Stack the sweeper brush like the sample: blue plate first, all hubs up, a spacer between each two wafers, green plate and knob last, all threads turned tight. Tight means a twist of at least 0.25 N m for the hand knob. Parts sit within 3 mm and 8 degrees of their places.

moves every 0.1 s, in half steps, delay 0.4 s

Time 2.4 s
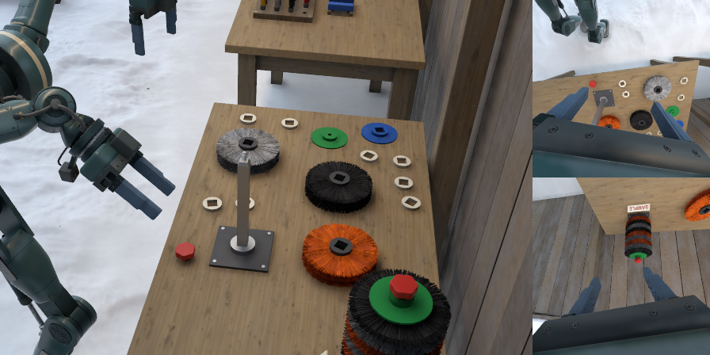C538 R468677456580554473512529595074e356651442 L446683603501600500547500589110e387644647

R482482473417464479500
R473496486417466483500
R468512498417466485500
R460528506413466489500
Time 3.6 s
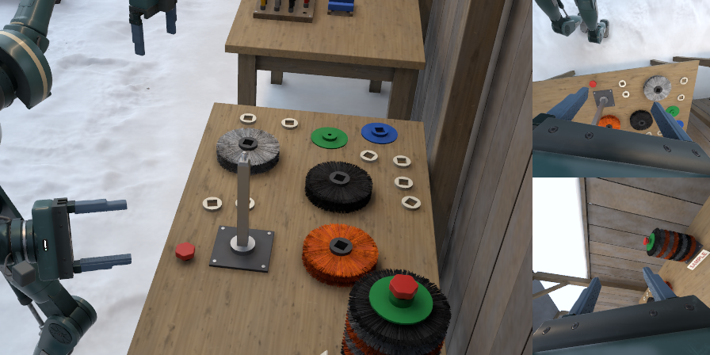C538 R453681442597505523507588453074e327675417 L446683603501600500547500589110e387644647

R411624485429464516500
R411620477433466518500
R408616473437466520500
R422596475449470519500
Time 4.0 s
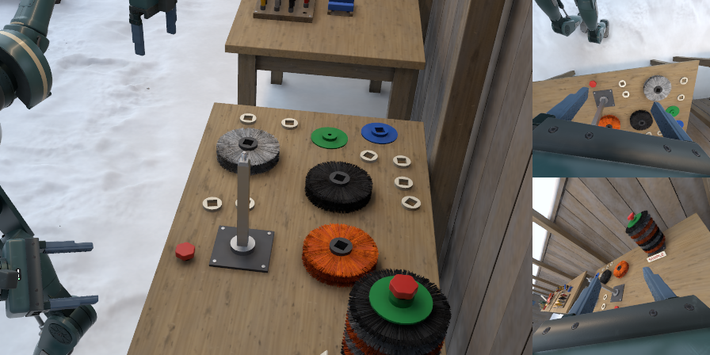C538 R434709442586534539523543412074e313683414 L446683603501600500547500589110e387644647

R445564479465480514500
R471534488480490507500
R488512495492496502500
hold
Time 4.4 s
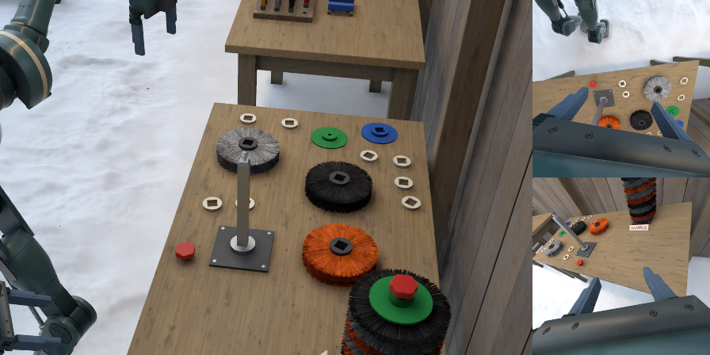C538 R417731438572559537539509409074e305685414 L446683603501600500547500589110e387644647

hold
hold
R502500500
Re504506500 L500502500
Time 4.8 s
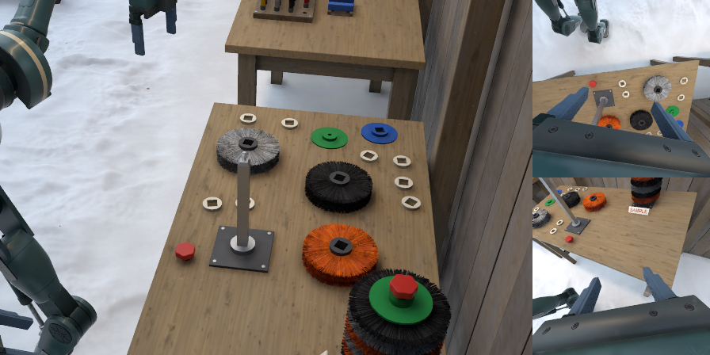C538 R411737436566567534546500411074e301687415 L446683603501600500547500589110e387644647

R500508500e502514500 L500508500
R500522500e500528500 L500522500e500522500
R500538500e500540500 L500536500e500536500
R500552500e502548500 L500550500e500546502
R500554500e502548500 L500556500e500550504
R500550500e502546500 L500552500e502548504
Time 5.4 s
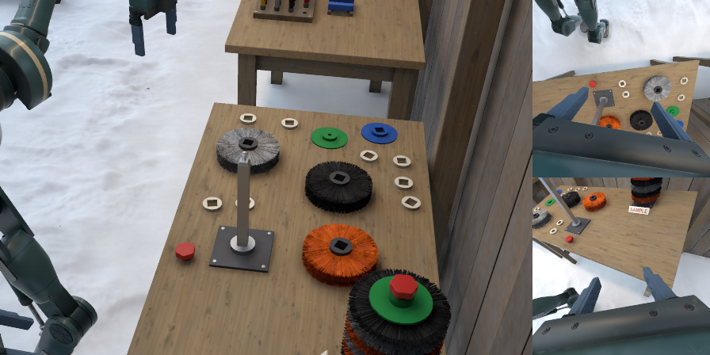C538 R412738436566567534545500411074e302688415 L446684603501600500547500589110e387645647

R500546500e502544500 L500546500e500544502
R500540500e502540500 L500540500e500540500
R500538500e500540500 L500538500e500540498
R500540500e500542500 L500542500e500542500
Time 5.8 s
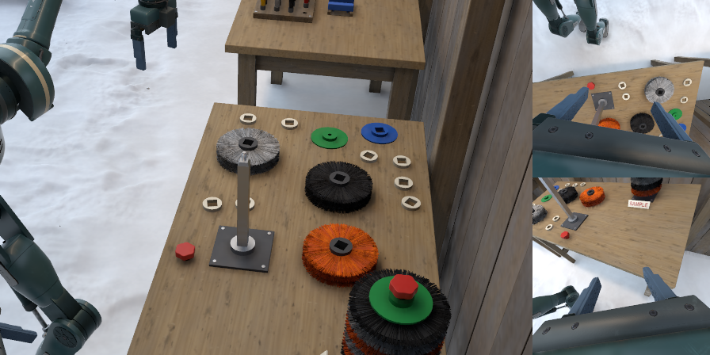C538 R412749436566567534545500411074e302700414 L446695603501600500546500589110e387656648

R500542500e500542500 L500542500e500542500
R500540500e500540500 L500540500e500540500
R500534500e500538500 L500532500e500538498
R500524500e500534500 L500522500e498532496
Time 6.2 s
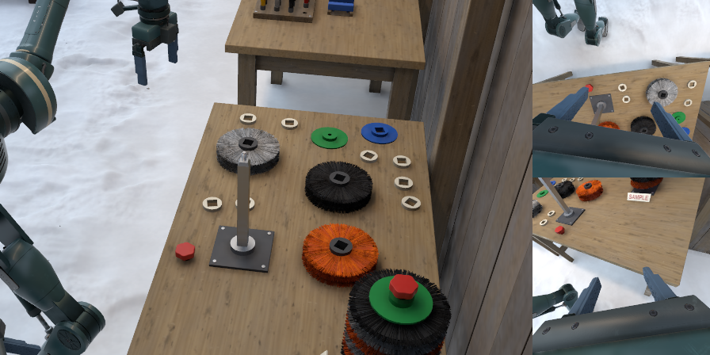C538 R412756436567567534545500411074e302706414 L446702603501600500547500589110e387662648

L500508500
hold
hold
hold
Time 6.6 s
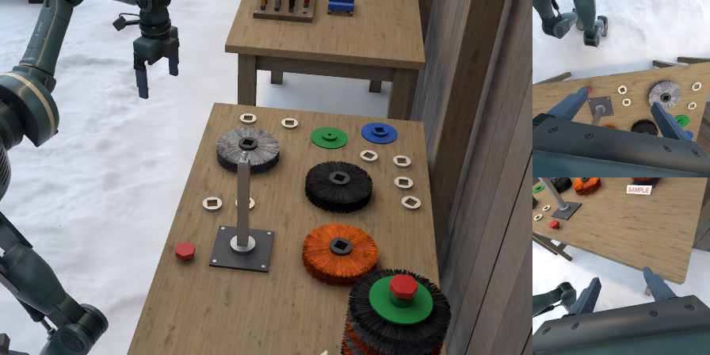C538 R412765436566567534545500411074e302715414 L446711603501600500547500589110e387671647

hold
hold
B501503501
B503506502
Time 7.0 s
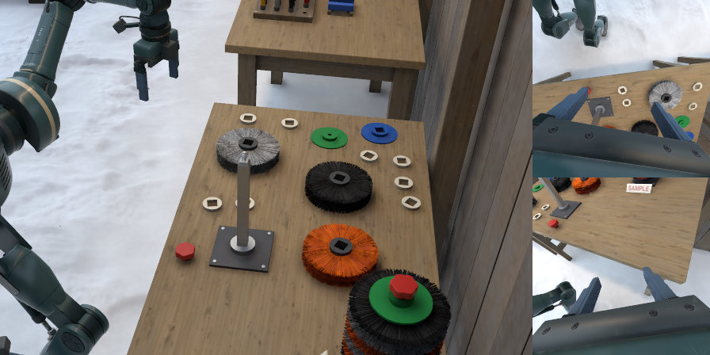C538 R412766436566567534545500411074e301717415 L446712603501600500547500588110e387673647

B505510502
B506514503
B508518504
B509521505
B511524506
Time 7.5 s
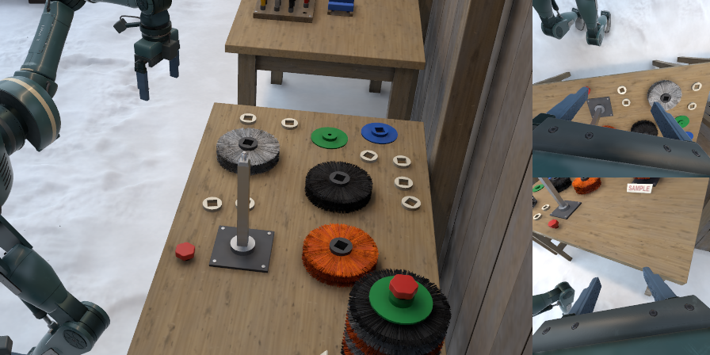C538 R413766437566567534546500411074e303717415 L446712604501600500546500589110e388673648

B512527506
B513530507
B514533508
B515535508
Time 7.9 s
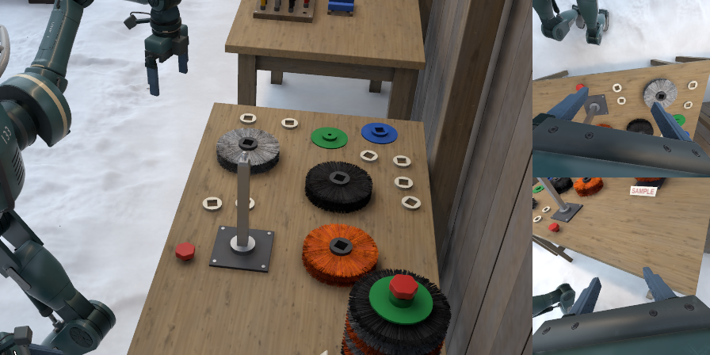C538 R420766442566567535547500412074e310717420 L452712610501600500545500589110e392673653

B516536508
B517538509
B517539510
B518540510
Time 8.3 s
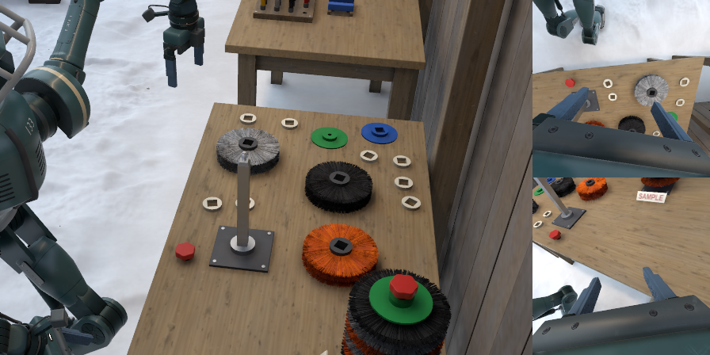C538 R433766453565567536548500413074e323717428 L461712621501600500543500590110e401673663

B518540509
B518540509
B517540509
B517540510
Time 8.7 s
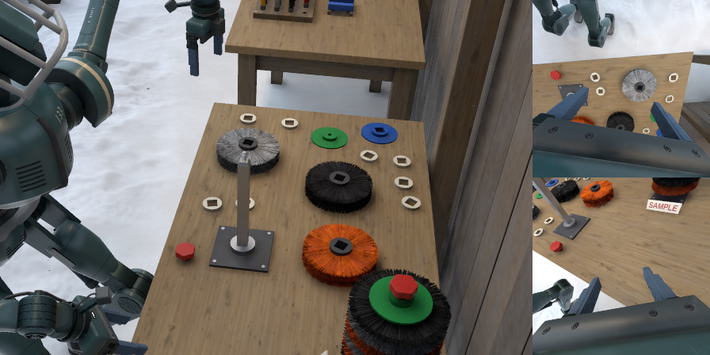C538 R451766468564567538551500414074e345717441 L474712637501600500541500591110e414673679

B517538509
B517537509
B515535508
B514533508
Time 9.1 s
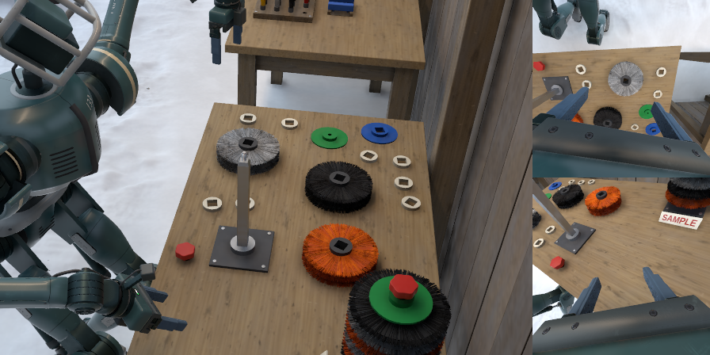C538 R465766481563567540553500415074e357717450 L485712650501600500539500592110e422673689

B514531507
B513528507
B511526506
B509522505
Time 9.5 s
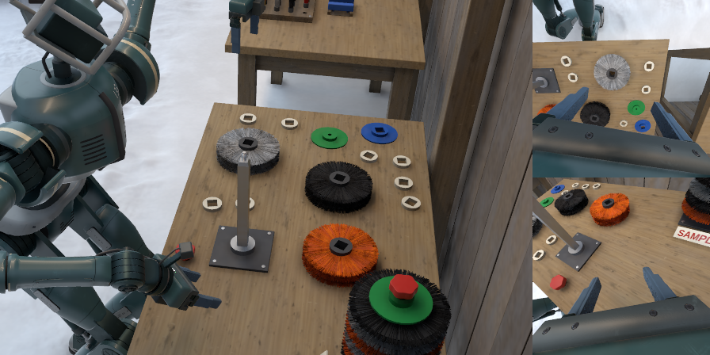C538 R481766495562567541555500417074e373717462 L495712665501600500536500593110e432673702

B508519504
B507515504
B505511503
B504508502
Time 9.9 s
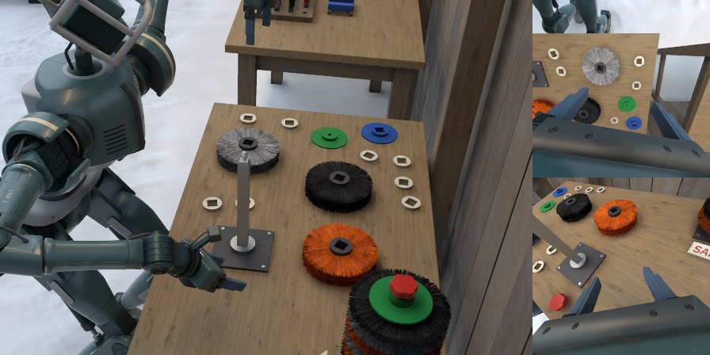C538 R492766507561567542557500418074e386717471 L503712677501600500534500594110e439673712

hold
hold
hold
hold
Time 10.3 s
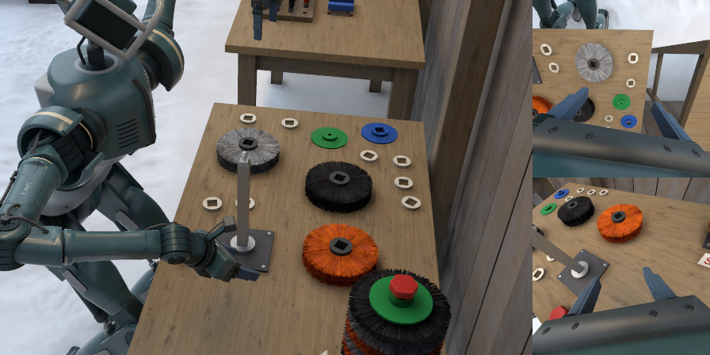C538 R498766513561567543558500418074e392717476 L508712683501600500533500594110e443673718

hold
hold
L502500502
L504502508502500498500
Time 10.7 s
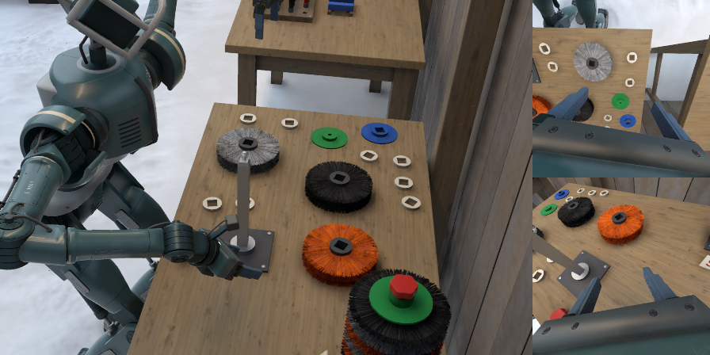C538 R499766514561567543558500418074e393717477 L508712684501600500533500594110e444673719

L511506515502500494500
L515510521504500492500
L522512529505500488500
L526514539507502486500
L531516544509502483500
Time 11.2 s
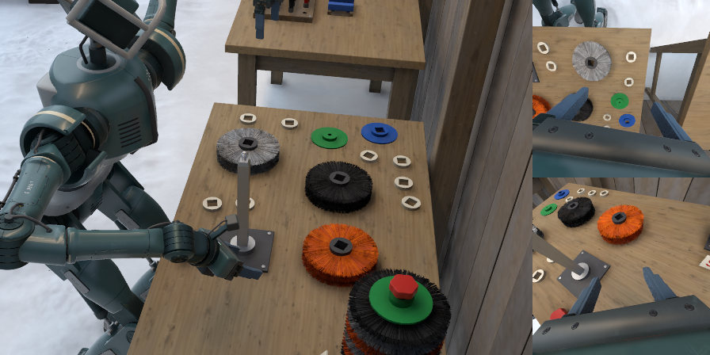C538 R499766514561567543558500418074e393717477 L509712685502600501533499594110e444673719

L535518550511502483500
L539520556515504479500
L544520560517506477500
L546520563519508477500
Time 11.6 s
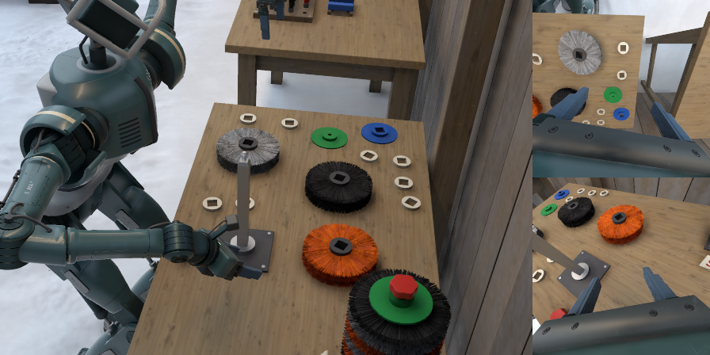C538 R499766514561567543558500418074e393717477 L514715692511599505533492594110e443676722

L550520565521510477500e497536522
L552520565523512475500e499542524
L556520563527514474500e501544524
L558518559531516474500e503544522
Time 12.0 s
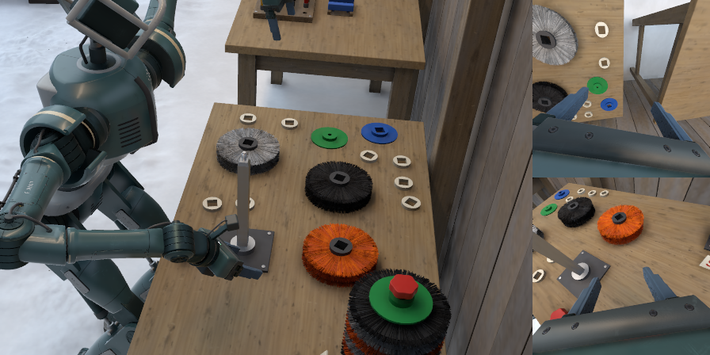C538 R499766514561567543558500419074e393717477 L522719704526596514534477591110e442681726

L559514553533520474500e505548522
L563510544534524472500e509550519
L566506532538526472500e513550517
L569500520542528471500e517552515
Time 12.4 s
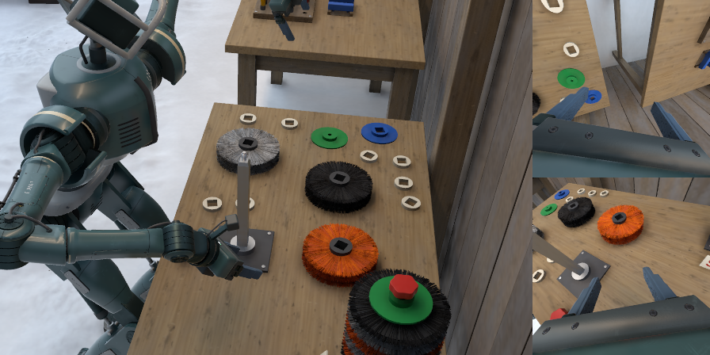C538 R499766514561567543558500418074e393717477 L533723717543586527536456582110e442689731

L570492506545530473500e523548511
L572484492546534471500e523550509
L573476476548538469500e524550507
L572466458548540465500e524548505
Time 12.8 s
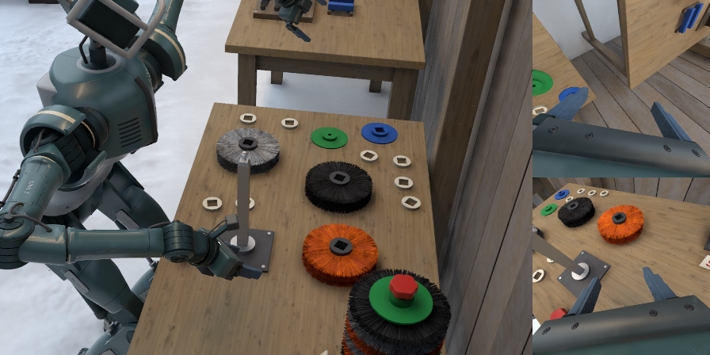C538 R499766514561567543558500418074e393717477 L547725726564567538538430560110e443700735

L569458442550542463500e530546500
L566452428550544461500e532542498
L561448416550548459500e532536496
L551454411550550461500e530528496
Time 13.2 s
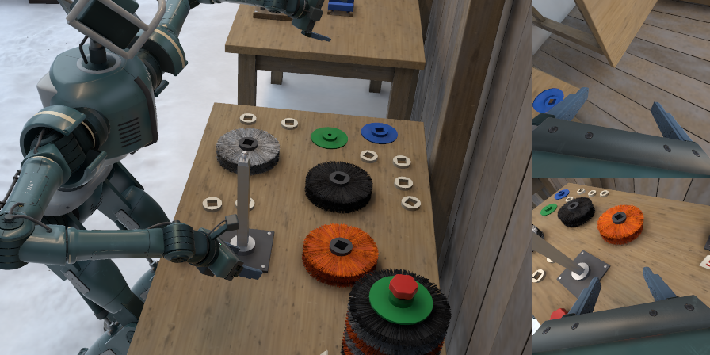C538 R499766514561567543558500418074e393717477 L562722723585538536532408522110e448710737

L541464407550550467500e528524494
L528476404548550473500e528518494
L518492401551550477500
L508506403551548481500
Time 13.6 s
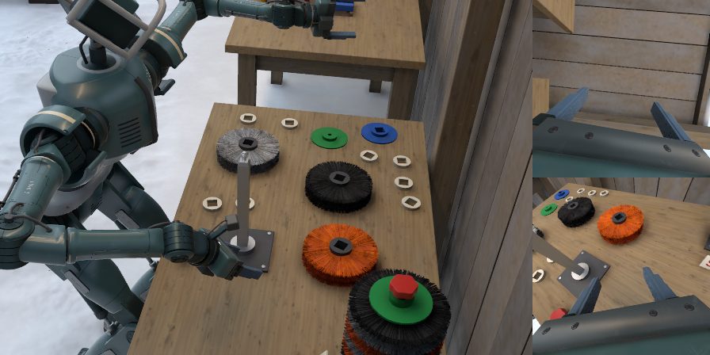C538 R499766514561567543558500418074e393717477 L575712707599502512505402481110e455719736

L500524406555546485500
L495536412557544489500e525500488
L491548422558542495500e525500488
L488558435556538499500
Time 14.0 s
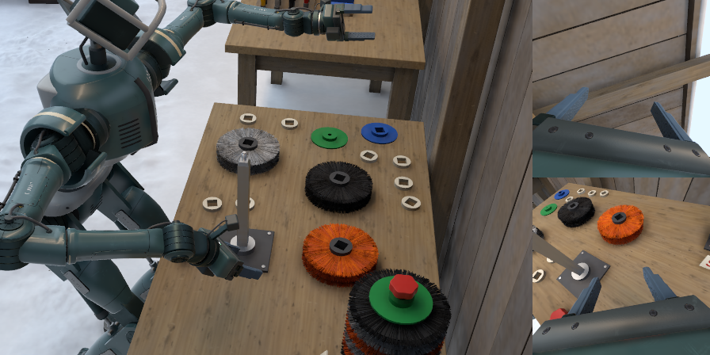C538 R499766514561567543558500418074e393717477 L581708686595486474474417450110e461723735

L485568451558534501500
L484568469556530503500
L483570485554528505500
L486570499551524507500
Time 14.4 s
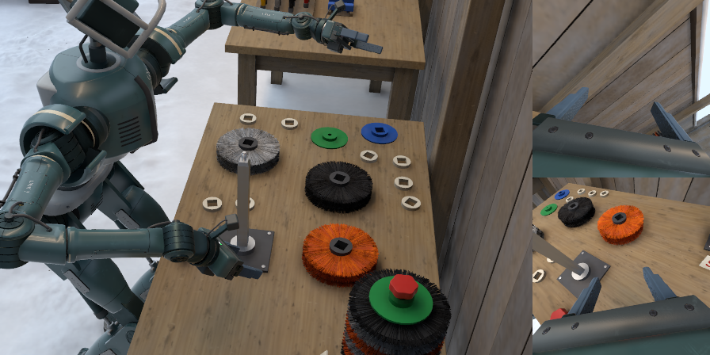C538 R499766514561567543558500419074e393716477 L580717669581499442451444433110e467724732

L486564509549520507500
L487558519545516509500
L488550527541512510500
L490544529537510508500
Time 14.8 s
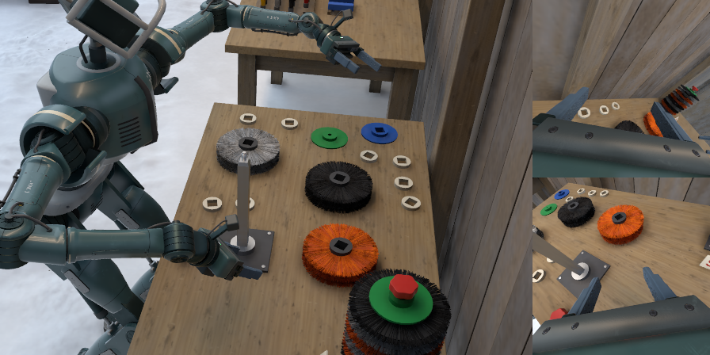C538 R499766514561567543558500418074e393716477 L577731663567527431437471428110e471725730

L490536529531508508500
L492528529524506507500
L493520524520504505500
L495516518514502505500
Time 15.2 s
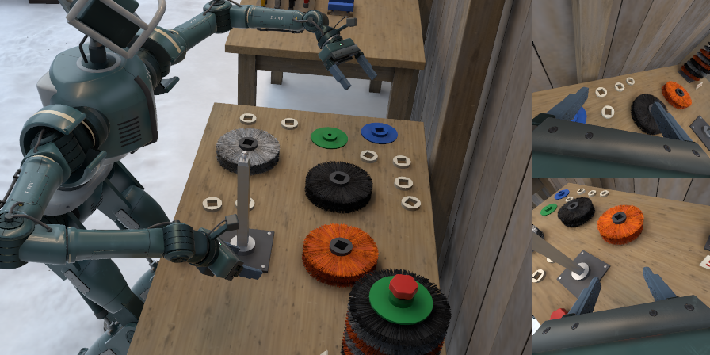C538 R499766514561567543558500418074e393716477 L574743667557552437430490429110e473725729

L497510512508502504500
hold
L500500502502500500500
hold
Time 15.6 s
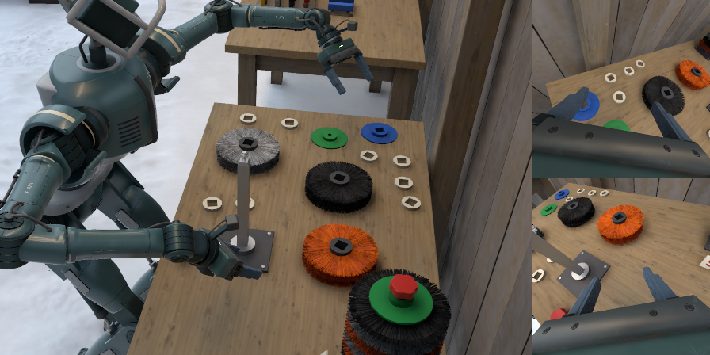C538 R499766514561567543558500418074e393716477 L573749673552565445428499431110e474725728

hold
R513502509500498500500 L510514501500500500464
R531502518500494500500 L522532505
R558502533500490500500 L541560510500496502500
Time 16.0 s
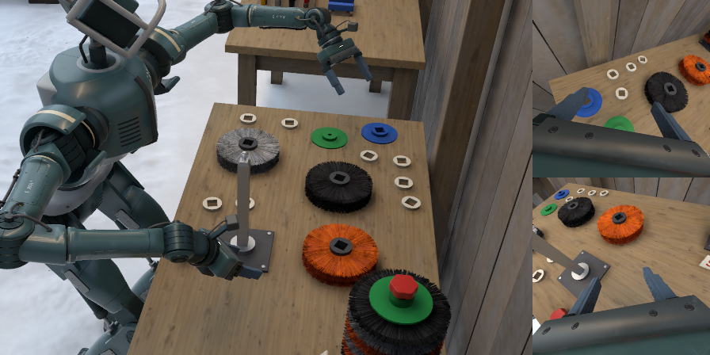C538 R499766514561567543558500418074e393716477 L572750674551567446427500431110e474725728

R579500543500486500500 L555580515498490500500
R593498549500486500500 L565592518498480500500
R599496548500486500500 L567594522500472500500
R599498548500488500500 L559584521500466500500
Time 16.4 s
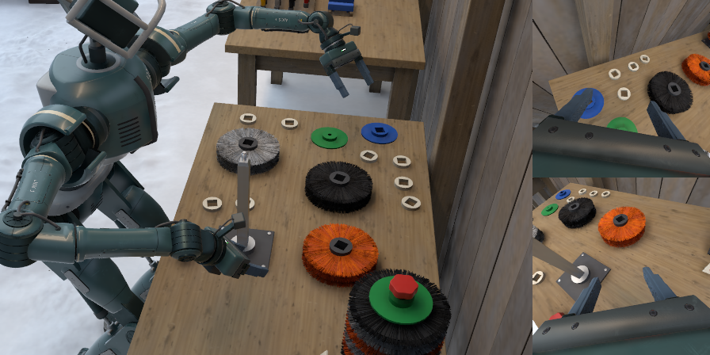C538 R503766516560567545560500420074e397715477 L575754675551567446428500431091e476726727

R595502550500490500500 L549572519500466500500
R592510557500494500500e599508550 L535550514500472500500
R588516561500496500500e594510557 L521530509502480500500
R582524563e586514561 L508512504
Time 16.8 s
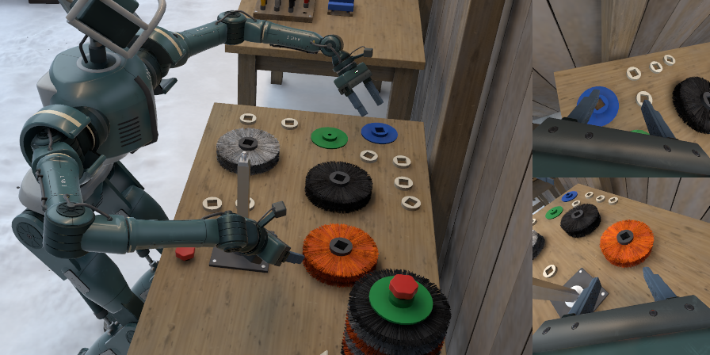C538 R523766526554567551568500427074e419713481 L589773679558567454439499421074e483731722

R574528562500498498500 L502502500500496500500
R553526549
R534518532
R517508515
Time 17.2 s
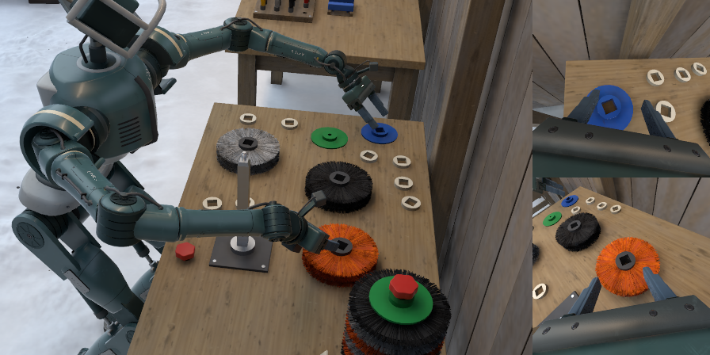C538 R544769540551567554572501431074e445716494 L595782681566567466454500411074e487734718

hold
hold
hold
hold
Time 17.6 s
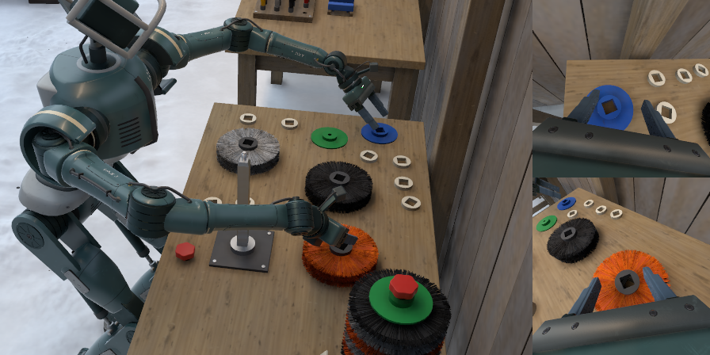C538 R552773547551567554572500431074e453720501 L595782681566567466455500411074e487734718

hold
L505508510
L509516517
L511528519
L511536515
L507534512
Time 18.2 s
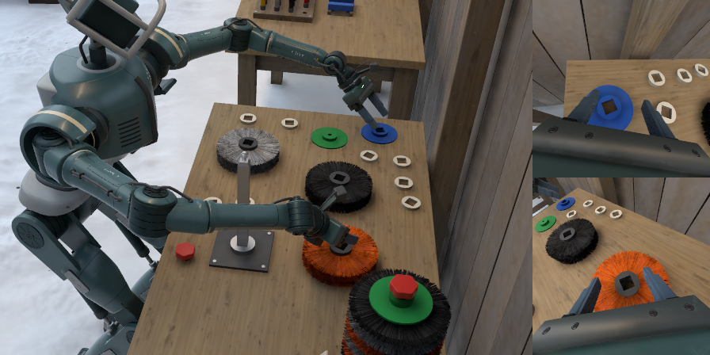C538 R553773548552567554572500431074e453720502 L595782681566567466454500411074e487735718

L502526504500500500460
L500512502500500500460
L500506500500500500460
L500502500500500500460
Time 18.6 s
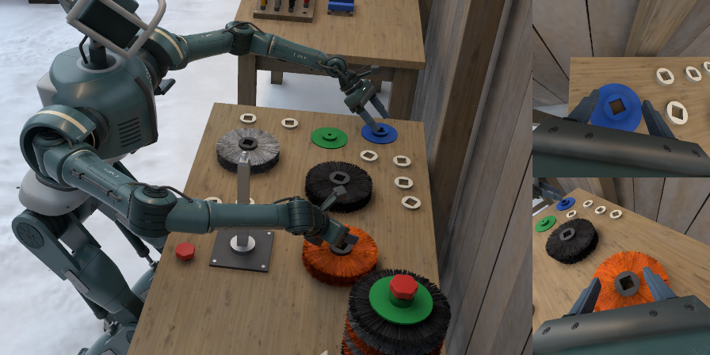C538 R553773548552567554572500431074e453720502 L597787685566567466454500411074e488737716

L500500500500500500460
L500500502500500500490
L500500502500500500490
L500500500500500500490
